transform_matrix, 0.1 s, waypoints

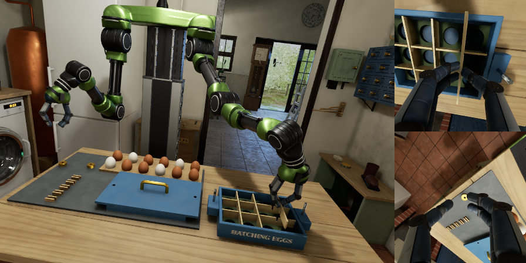R 468 -303 180, 11 -8 -99, -82 56 -14, 25, tips 0 -22 145, 12 20 146, -12 20 146. L 644 593 91, -5 -11 -99, 0 99 -11, 0, tips 0 9 145, 12 -7 146, -12 -7 147. Base. Camera 1275 336 501, -95 -6 -32, -10 99 12
right matrix: -0.562 -0.819 0.115 0.468 -0.827 0.556 -0.082 -0.303 0.003 -0.141 -0.990 0.180; gripper: 0.025; thumb: 0.000 -0.022 0.145; index: 0.012 0.020 0.146; middle: -0.012 0.020 0.146
left matrix: -0.999 -0.004 -0.053 0.644 0.002 0.994 -0.112 0.593 0.053 -0.112 -0.992 0.091; gripper: 0.000; thumb: 0.000 0.009 0.145; index: 0.012 -0.007 0.146; middle: -0.012 -0.007 0.147
base: 0.000 0.000 0.000

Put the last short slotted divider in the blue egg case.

right matrix: -0.563 -0.818 0.116 0.467 -0.826 0.558 -0.071 -0.303 -0.007 -0.136 -0.991 0.180; index: 0.012 0.021 0.146; middle: -0.012 0.021 0.146
left matrix: -0.999 -0.004 -0.054 0.642 0.002 0.994 -0.113 0.588 0.054 -0.112 -0.992 0.088; thumb: 0.000 -0.004 0.139; index: 0.012 0.006 0.140; middle: -0.012 0.006 0.141
base: 0.000 -0.001 0.000
